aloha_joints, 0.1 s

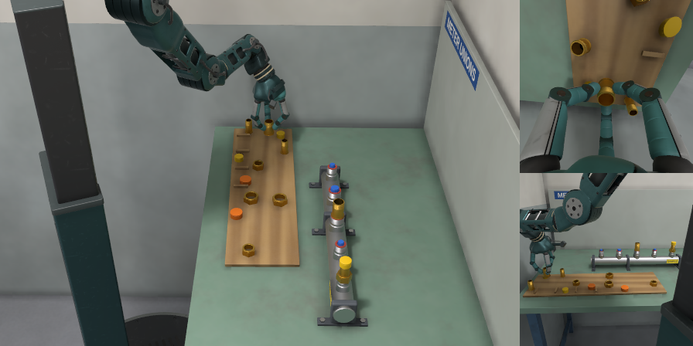R joints -43 33 53 -40 -86 -89, 477 269 892, 0 0 -100, -70 71 0, 23, tips 0 -20 152, 17 10 152, -17 10 152. Torso joints 811. Base. Camera -158 -1288 1960, 29 75 -60, 93 -36 0
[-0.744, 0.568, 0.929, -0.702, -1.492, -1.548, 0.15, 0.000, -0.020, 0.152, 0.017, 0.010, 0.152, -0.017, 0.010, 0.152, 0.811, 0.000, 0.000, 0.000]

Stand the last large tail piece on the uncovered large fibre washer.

[-0.673, 0.460, 1.209, -0.695, -1.579, -1.715, 0.05, 0.000, -0.011, 0.148, 0.006, 0.003, 0.146, -0.007, 0.004, 0.146, 0.811, 0.000, 0.000, 0.000]
